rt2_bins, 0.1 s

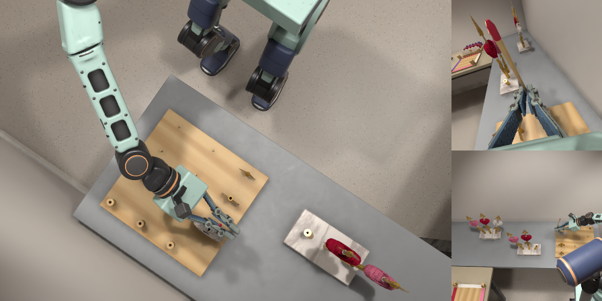R 535 288 934, 3 83 -55, 100 -4 -1, 4. Base. Camera 516 261 2158, -10 -6 -99, -57 82 0

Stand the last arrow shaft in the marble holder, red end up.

0 113 133 123 133 127 130 255 128 128 128
